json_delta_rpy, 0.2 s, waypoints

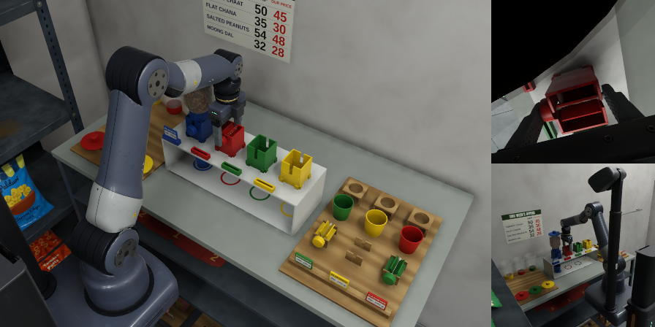R 545 38 193, -1 -1 -100, 100 1 -1, 81. Base. Camera -264 -594 1053, 59 42 -69, 58 -81 1

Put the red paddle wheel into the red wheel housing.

{"arm": {"position": {"x": 0.1, "y": 0.0, "z": -4.7}, "grip": 0.69}, "base": {"forward": 0.0, "left": -0.1, "turn_left": 0.0}}
